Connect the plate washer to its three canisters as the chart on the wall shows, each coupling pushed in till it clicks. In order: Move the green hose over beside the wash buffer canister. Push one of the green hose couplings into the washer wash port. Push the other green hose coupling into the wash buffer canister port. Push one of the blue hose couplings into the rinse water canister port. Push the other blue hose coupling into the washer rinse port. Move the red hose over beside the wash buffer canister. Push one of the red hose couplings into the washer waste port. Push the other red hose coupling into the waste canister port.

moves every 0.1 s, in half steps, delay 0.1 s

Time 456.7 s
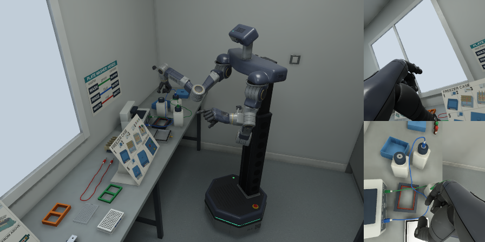C530 R455700699457590492556534575013t517527606i517567608m506543574r490541566l478539560e521675641 L524675549420555523558581510072t515512623i515395624m506457574r490460566l478461560e590729583

B522565440
B523566439
B523568438
B523569438
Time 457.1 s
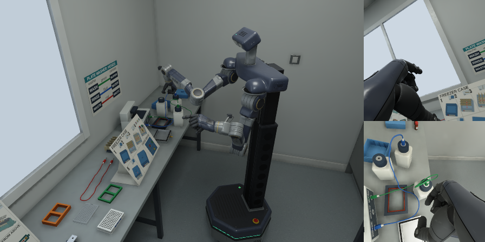C530 R465700695456590500569534564013t517527606i517567608m506543574r490541566l478539560e520675626 L505675535425555538559581499072t515512623i515395624m506457574r490460566l478461560e577729556

B523569438
B524568438
B523568437
B523568437
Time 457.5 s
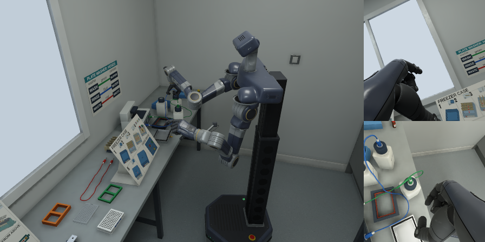C530 R475700689457590508580534549013t517527606i517567608m506543574r490541566l478539560e515675611 L483675524434555552557581488072t515512623i515395624m506457574r490460566l478461560e558729532

B523568438
B523567440
B522566441
B521564442
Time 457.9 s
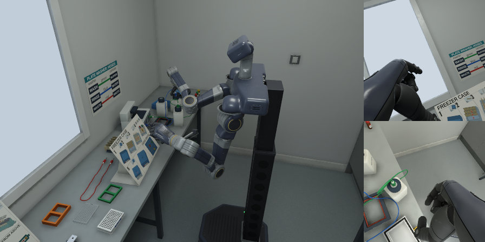C530 R483700682459590516588534533013t517527606i517567608m506543574r490541566l478539560e508675597 L460675519445555563554581477072t515512623i515395624m506457574r490460566l478461560e535729511

B521563443
B520561444
B520559446
B519556449
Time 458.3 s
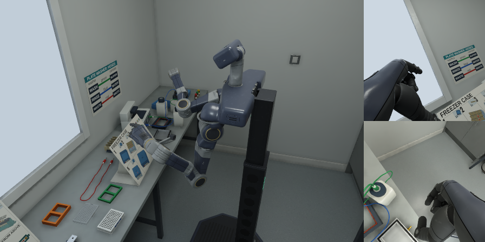C530 R490700673463590523592534517013t517527606i517567608m506543574r490541566l478539560e499675586 L438675517457555572549581468072t515512623i515395624m506457574r490460566l478461560e510729497

B517554451
B516551454
B515548456
B515545459
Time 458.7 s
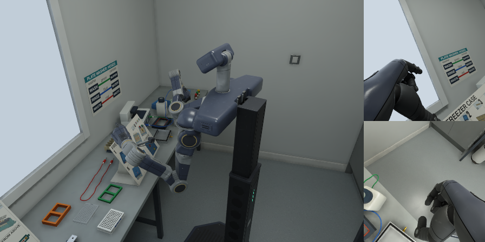C530 R494700665467590529594534503013t517527606i517567608m506543574r490541566l478539560e490675578 L419675519469555578544581461072t515512623i515395624m506457574r490460566l478461560e487729488

B513542462
B512539465
B511535469
B510531472
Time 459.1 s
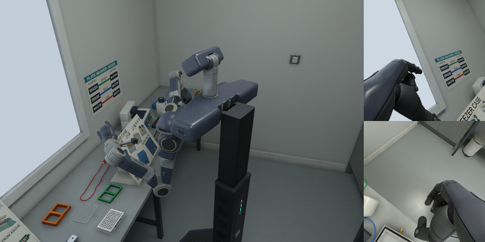C530 R496700659470590532594534491013t517527606i517567608m506543574r490541566l478539560e482675572 L404675522478555581539581456072t515512623i515395624m506457574r490460566l478461560e469729483

B508527475
B507523479
B506519483
B504515486
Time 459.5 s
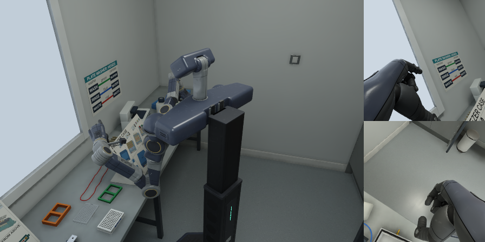C530 R497700655473590535593534485013t517527606i517567608m506543574r490541566l478539560e476675569 L396675525484555582535581453072t515512623i515395624m506457574r490460566l478461560e456729482

B503511490
B502507494
hold
hold
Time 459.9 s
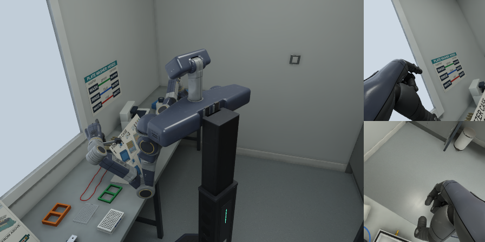C530 R498700653474590536592534481013t517527606i517567608m506543574r490541566l478539560e474675568 L391675527487555583533581452072t515512623i515395624m506457574r490460566l478461560e451729481

hold
hold
hold
hold
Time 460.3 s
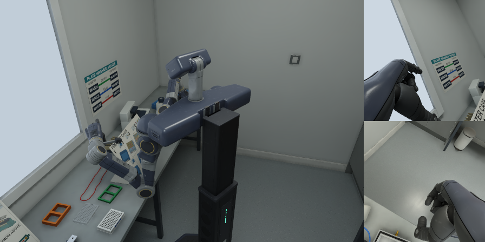C530 R498700653474590536592534481013t517527606i517567608m506543574r490541566l478539560e474675568 L392675527487555583533581452072t515512623i515395624m506457574r490460566l478461560e451729481

hold
hold
hold
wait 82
R511510497494502501500 L504512493496502502500t500490502i500509502
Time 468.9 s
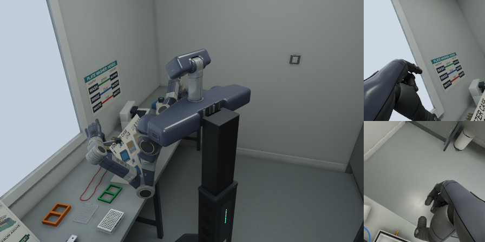C530 R498700653474590536592534481013t517527606i517567608m506543574r490541566l478539560e474675568 L392675527487555583533581452072t515512623i515395624m506457574r490460566l478461560e451729481

R524524496486502503500 L504526486494502506500t500484501i500517499
R537548490477504507500 L501544479490504508500t500484498i500515497
R548568480470506510500e513502532 L496558476485506509500t500489493i500512489
R548580471469506509500e508496521 L491564476482506510500t500489485i501512484
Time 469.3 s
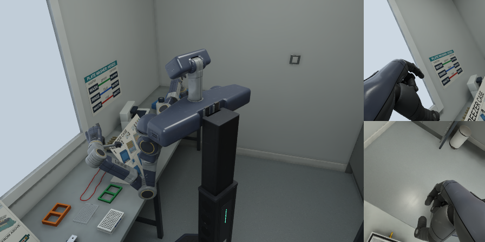C530 R501704652473592529591534477013t517527606i517567608m506543574r490541566l478539560e475676572 L392680525487557581531580449052t515500624i515409624m506457574r490460566l478461560e453729480

R546584463471506508500e507500516 L489564477482508510500t500490485i501511487
R541584457475504506500e511520509 L484564476482508510500t501488490i501510494
R537584452478504505500e513532506 L480564478479508511500t501488496i501509499
R533584450478506505500 L478564482479508511500i501505500
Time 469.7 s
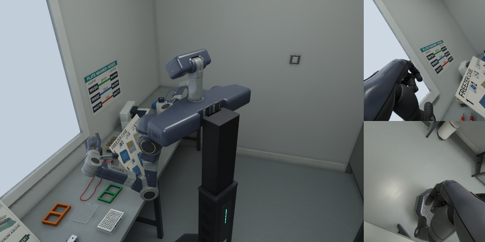C530 R511722644467594510588534466013t517527606i517567608m506543574r490541566l478539560e477677575 L389694520486566574522575437029t516485609i516425608m506457574r490460566l478461560e454730479

R532584449478504505500 L475562487479510511500t501498499i501504500
R529582445481504505500 L471560489479510511500i500502500
R528582444482504503500e512534491 L469562490479510511500t500501500
R524582442482504503500 L466560491479510508500t500497500
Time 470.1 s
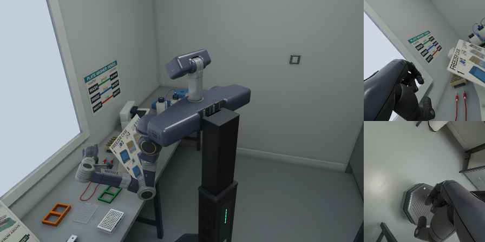C530 R517741633464593495585531457013t517527606i517567608m506543574r490541566l478539560e480686575 L383709516485575564511566425016t517476606i517432608m506457574r490460566l478461560e451729479

R521582440483504504500 L466560493479510508500t500499500i501502499m500500499r500500499l501500499
R520580437483504504500 L464558494478510510500t500498500i500500499m500499500r501500500
R520578437483504504500 L464558494478510510500i500499500r501500500
R518578436483504504500e516530489 L464558497479510508500m500500501r500500501
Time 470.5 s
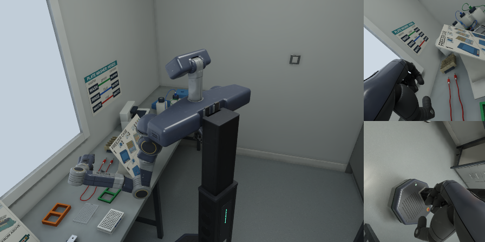C530 R523762618461590483582527450013t517527606i517567608m506543574r490541566l478539560e483694572 L374725514484585551499551414014t517475606i518434607m506457574r490460566l479461560e445727479

R515578434485504502500e515528488 L463558498479512508500i500500501r499500500
R513578433485504502500e517530484 L461558499479512508500
R512578432486504503500e519532484 L461558499480512506500
R510576431486504503500e522530483 L462556500480512506500
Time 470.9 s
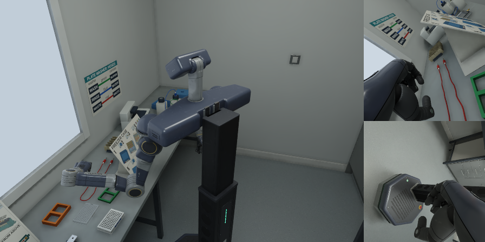C530 R525777605458587475580522445013t517527606i517567608m506543574r490541566l478539560e487701568 L367737513484590540490538408014t517473606i517432608m506456575r490460566l479461559e438725479

R506574429485504502500e526536476 L462558500480514506500
R506572426485504502500 L463558498478514505500
R506572426486504503500 L465558500478514505500
R502570424486504503500 L467560501478514505500
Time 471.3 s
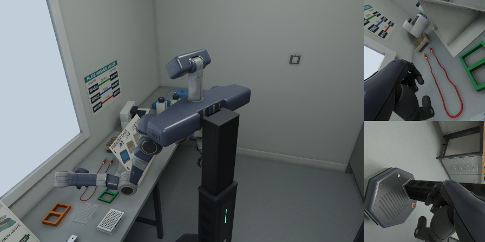C530 R527796587455582465578517440013t517527606i517567608m506543574r490541566l478539560e492709564 L357752513483595525477521405014t517473606i517433608m506457575r490460566l479461559e429721479

R501568423486504503500 L471562498477514502500
R498566423486504503500 L478556494480514502500
R495564421486504503500 L487550490483514501500
R493558423486504503500 L494538494487508502500
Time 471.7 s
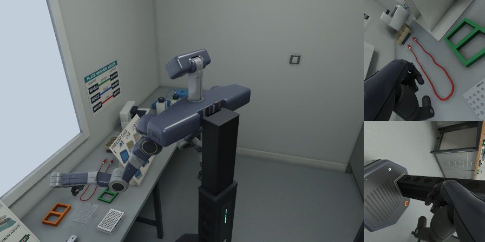C530 R527809571452578459576513436013t517527606i517567608m506543574r490541566l478539560e499715560 L350765512484598512467507406014t517473606i517433608m506457575r490460566l479461559e421715479

R491550431486506503500 L498526499
R493536446487504502500 L501512503
R496522465492502502500
R497510482
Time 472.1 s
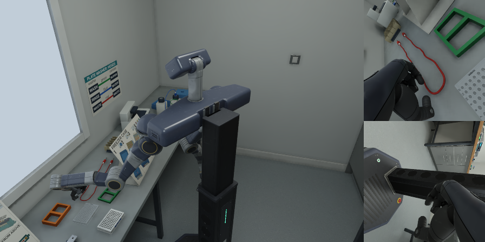C530 R524822555449572453573507432013t517527606i517567608m506543574r490541566l478539560e506720558 L348773511484599506463500407014t517473606i517433608m506457575r490460566l479461559e418713479

hold
L503498499
hold
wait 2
L505514496500502500500
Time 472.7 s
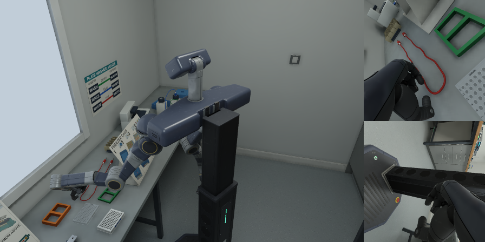C530 R524824552448571451573506432013t517527606i517567608m506543574r490541566l478539560e507721557 L348773511484598506463500407014t517473606i517433608m506457575r490460566l479461559e418713479

L505530491
L504534493
L502530497
L503522499
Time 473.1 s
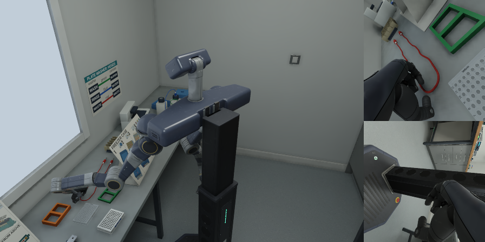C530 R524823552448571451573506432013t517527606i517567608m506543574r490541566l478539560e507721557 L349778510484599506462500407014t517473606i517433608m506457575r490460566l479461559e417712478

L504514500
L503506499
L503504499
hold
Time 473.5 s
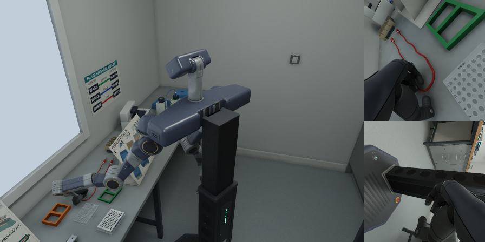C530 R524823552448571451573506432013t517527606i517567608m506543574r490541566l478539560e507721557 L349781510484598507462500407014t517473606i518433607m506457575r490460566l479461559e416711478

hold
Lt501495500i500504501
hold
Li500504501
Lt500498500i500504501
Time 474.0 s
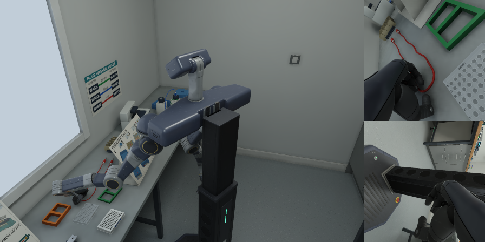C530 R524824552448571451573506432013t517527606i517567608m506543574r490541566l478539560e507721557 L349781510484598507462500407010t517471607i518435607m506457575r490460566l479461559e416711478

Li501504501
Lt500498500i501504501
Lt500497500i500505501
Lt500497500
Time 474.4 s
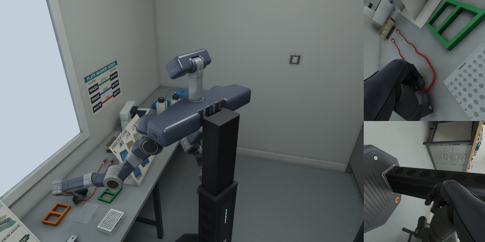C530 R524824552448570451573506432013t517527606i517567608m506543574r490541566l478539560e507721557 L349781510484598507462500407005t517468607i518439608m506457575r490460566l479461559e416711478

Lt500497500i500505500
Li501505500
Lt500498499i501505500
Lt500498500
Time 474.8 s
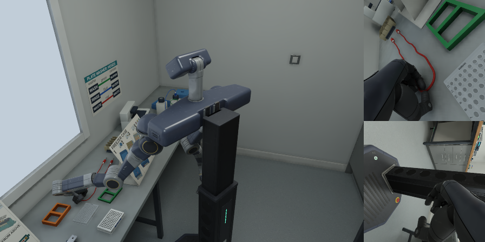C530 R524824552448570451573506432013t517527606i517567608m506543574r490541566l478539560e507721557 L349781510484598507462500407000t518464607i519443607m506457575r490460566l479461559e416711478

Lt500497500i500504500
Li500504500
Lt500496500i500504500
Lt500496500i501504500
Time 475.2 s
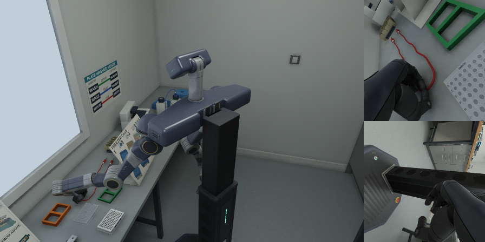C530 R524824552448570451573506432013t517527606i517567608m506543574r490541566l478539560e507721557 L349781510484598507462500407000t518462607i519447607m506457575r490460566l479461559e416711478

Lt500498499
Li500502499m500500499
Lt500495497i500504498m500500497r500499498l500499498
Lr500500497l500500497
Li501504498m500500497r500500497l501500497
Lm500500497r500500497l501500498
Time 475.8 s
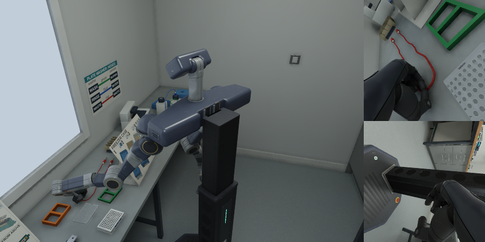C530 R524824552448570451573506432013t517527606i517567608m506543574r490541566l478539560e507721557 L349781510484598507462500407000t518461607i519447608m506457572r490460564l479461557e416711478

L504500498m500500497r500500497l501499498
L504494498m500500497r500500497l500500498
L504484498m500500497r500500497l500500498
L503472499t500496497m500500497r500499498l500499498
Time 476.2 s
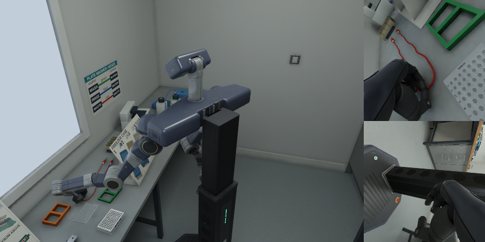C530 R524824552448571451573506432013t517527606i517567608m506543574r490541566l478539560e507721557 L349781509484599506462500407000t518461607i519447608m506456568r490460560l479460554e416712478

L504464500t500497498i500503499m500499498l500499499
L504454500m500499500r500498500l500499500
L503460499m500500502r500499501l500500501
L503480499
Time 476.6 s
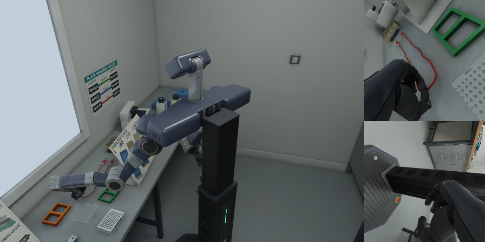C530 R524823552448571451573506432013t517527606i517567608m506543574r490541566l478539560e507721557 L349772509483598506462500407000t518461607i519447608m506456566r490459559l478459553e418713479

Lr500500501
Ll501500501
hold
L502492501
L502482504
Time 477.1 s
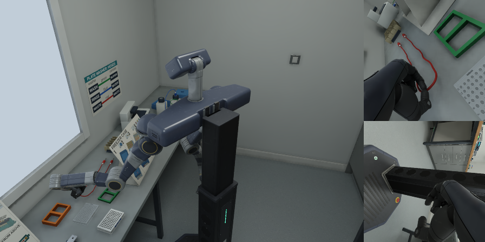C530 R524823552448571451573506432013t517527606i517567608m506543574r490541566l478539560e507721557 L349771509484598506462500407000t518461607i519447608m506456567r490458560l479459554e418713479

L504462509
L505440515
L506418520503498499500
L506404525506494501500
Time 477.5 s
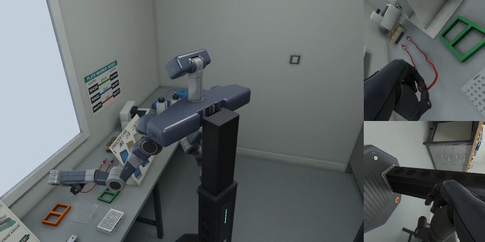C530 R524823552448571451573506432013t517527606i517567608m506543574r490541566l478539560e507721557 L349765511484598506462500407000t518461607i519447608m506456567r490458560l479459555e419714479

L506396525508490503500
L507396523509488501500
L507394523510486499500t500496498
L505396522511486502500i501504498
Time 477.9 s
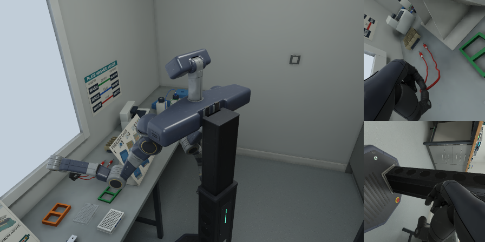C530 R524823552448571451573506432013t517527606i517567608m506543574r490541566l478539560e507721557 L350741517482598510468504405000t518461607i519447608m506456567r490458560l479459555e419713482

L505396522511486502500t501495497m500500499r500500499l500500499
L508394521513486501500r500500498
L509394520513484501500t500495497m500499498l500500498
L509396520512482503500r499499498
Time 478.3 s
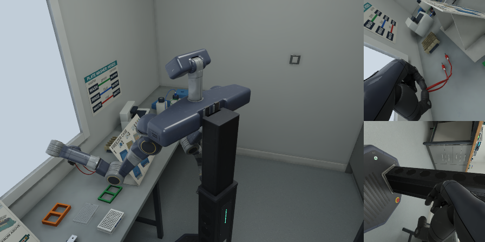C530 R524823552448571451573506432013t517527606i517567608m506543574r490541566l478539560e507721557 L350721522480597516478511403000t518461607i519447608m506456567r490458560l479459554e416710486

L510396518512482503500m500500498
L510394518515482502500m500500499
L511394516515480502500
L512396515515480502500t500496498i500503499m500500501r500500501l500500501
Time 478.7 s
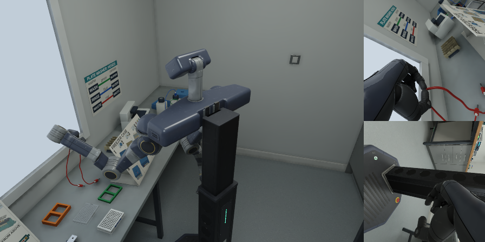C530 R524823552448571451573506432013t517527606i517567608m506543574r490541566l478539560e507721557 L352695527475594523492522403000t518461607i519447608m506456565r490458558l478459552e412705490

L510396514515480502500m500500502
L512394512514480504500r500501502l501500502
L514394511516480505500m500500502
L514394511517480503500
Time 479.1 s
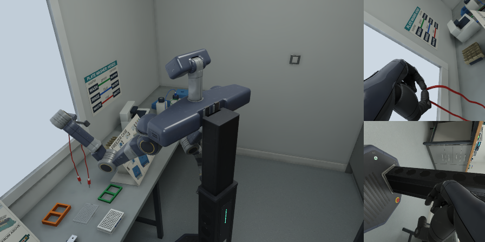C530 R524824552448571451573506432013t517527606i517567608m506543574r490541566l478539560e507721557 L354672530469590529507533406000t518462607i519447608m506456566r490458559l478459554e407697494

L514394511515480502500i501503498e479446530
L515394509515480502500e481442531
L517394511517480503500t501495497i501504498m500500499r500500499l500500499
L519394512516480505500t500494497
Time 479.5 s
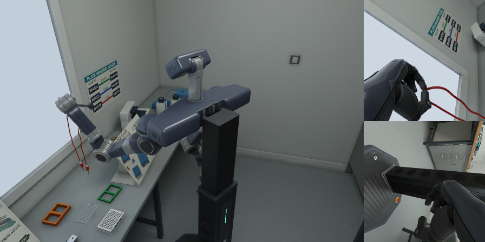C530 R524824552448571451573506432013t517527606i517567608m506543574r490541566l478539560e507721557 L356649533462586534520544412000t518462607i519447608m506456567r490459560l479459554e403686500

L527398517514480504500m500500498r500499498l500500498
L535402527514482504500
L542408535514482504500
L551414543514482504500i500505497m500500499
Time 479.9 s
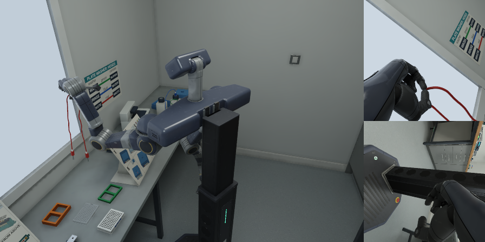C530 R524823552448571451573506432013t517527606i517567608m506543574r490541566l478539560e507721557 L360629536456582537531553421000t518461607i519447608m507456566r490458558l478459553e400672506

L557424552512482503500r500500499l500499500
L563436558512482503500
L569448564512484503500
L574456567512486503500
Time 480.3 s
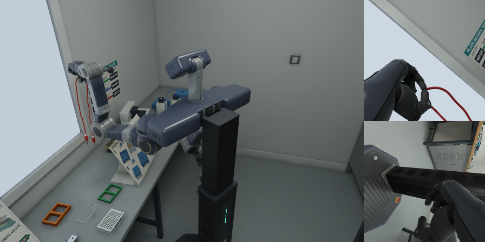C530 R524824552448571451573506432013t517527606i517567608m506543574r490541566l478539560e507721557 L372609548448576538541562433000t517461608i519447608m507456565r490458557l478459552e403661514

L574464567511486502500
L570470565511488502500
L565474562508490503500t501496497i501503498r500500501
L558478555506492501500m500500501l501501501
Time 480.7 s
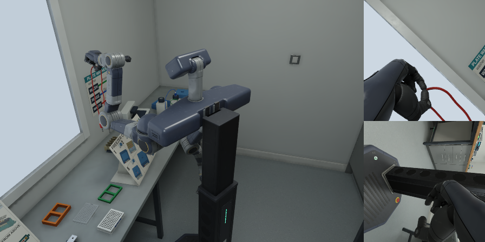C530 R524824552448571451573506432013t517527606i517567608m506543574r490541566l478539560e507721557 L387601563442572539546568443000t517461608i519447608m507456565r490458557l478459552e410655524

L552480546506494501500m500500502r500500502
L542482538t500496498m500500503r500501502l501501502
L535486531502498501500
L527490524
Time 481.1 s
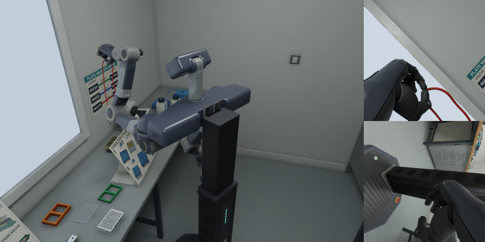C530 R524824552448570451573506432013t517527606i517567608m506543574r490541566l478539560e507721557 L398596575440570539548570448000t518462607i519448608m507456567r490458559l479460554e417651531

L521492515
L514494508
L508496503
L503498499
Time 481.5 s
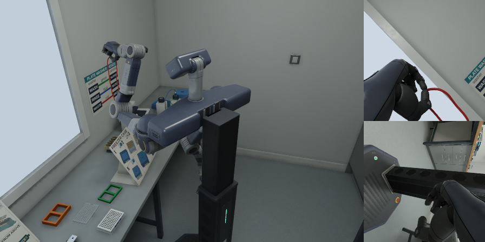C530 R524824552448570451573506432013t517527606i517567608m506543574r490541566l478539560e507721557 L403595579439570538548571448000t518462607i519448608m507456568r490459560l479460555e421648533

hold
hold
hold
hold
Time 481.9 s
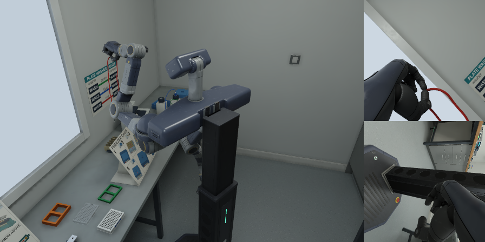C530 R524824552448570451573506432013t517527606i517567608m506543574r490541566l478539560e507721557 L403595579439570538548571448000t518462607i519448608m507456568r490459560l479460555e421648533

hold
L500498496
hold
hold
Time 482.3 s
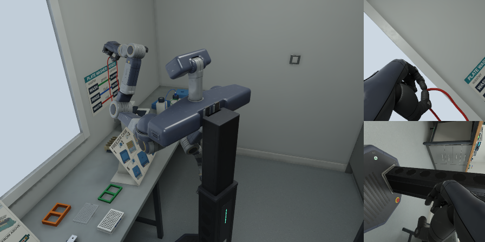C530 R524824552448570451573506432013t517527606i517567608m506543574r490541566l478539560e507721557 L403595579439570538548571448000t518462607i519448608m507456568r490459560l479460555e421648533

hold
hold
hold
hold
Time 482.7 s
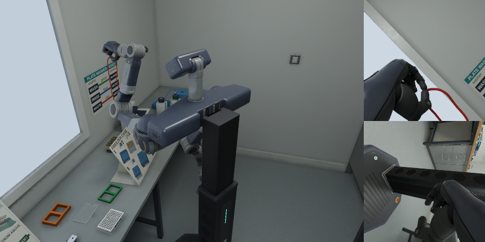C530 R524824552448570451573506432013t517527606i517567608m506543574r490541566l478539560e507721557 L403595579439570538548571448000t518462607i519448608m507456568r490459560l479460555e421648533

hold
hold
hold
hold
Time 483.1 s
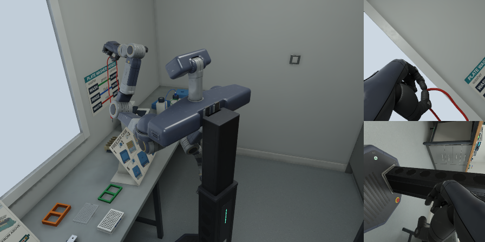C530 R524824552448570451573506432013t517527606i517567608m506543574r490541566l478539560e507721557 L403595579439570538548571448000t518462607i519448608m507456568r490459560l479460555e421648533

B500497500
B501493501
B501489502
B502485503
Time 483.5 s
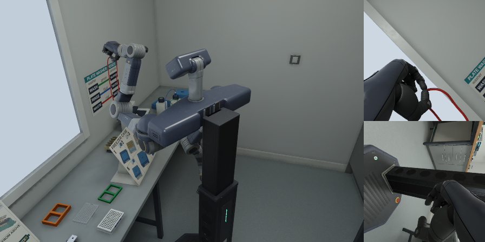C530 R524823553448571451573506432013t517527606i517567608m506543574r490541566l478539560e507721558 L403595579440570539549571448000t518462607i519448608m507456568r490459560l479460555e421648534

B502480504
B502476505
B503473505
B503470506
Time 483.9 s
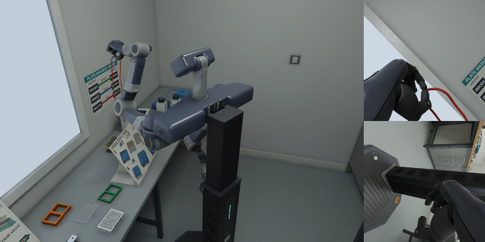C530 R529824559449571451574506433013t517527606i517567608m506543574r490541566l478539560e512721564 L408595585439570538549571449000t518462607i519448608m507456568r490459560l479460555e427648539

B503467507
B504463508
B505459508
B505456508
